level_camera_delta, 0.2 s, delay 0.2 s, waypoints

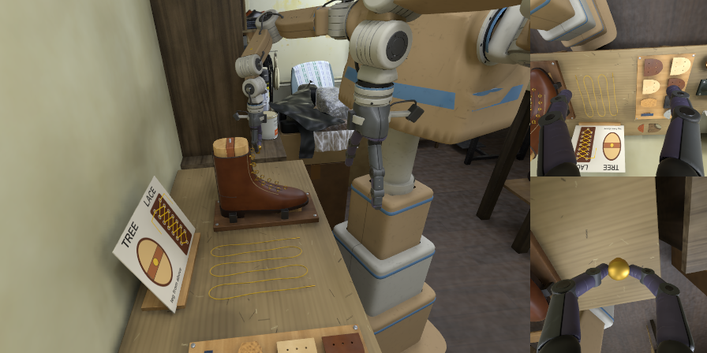R -54 516 1093, 0 100 -1, 20 1 98, 23, tips 0 -20 145, 0 19 146. L 167 307 492, 0 100 0, 8 0 -100, 126, tips 0 75 146, 0 -74 147. Base. Camera 642, -2 51 86, 100 5 0

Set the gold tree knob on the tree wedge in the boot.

R491442466501471499485t500528485i500456473 L500500499500500500500 B501500500
